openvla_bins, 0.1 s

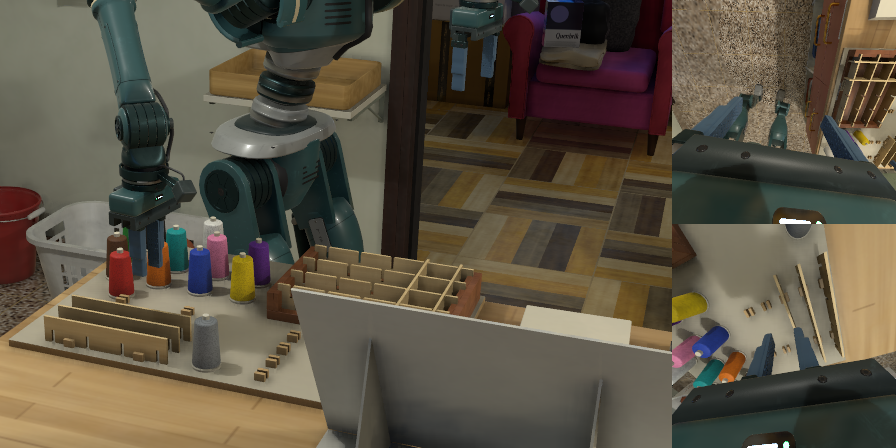R -276 57 1638, -3 93 36, -45 31 -84, 28. L 235 -252 1918, -3 93 36, -51 29 -81, 110. Base. Camera 772, 3 -93 -36

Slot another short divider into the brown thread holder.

124 134 129 128 121 127 65 128 128 128 128 128 128 255 128 128 128
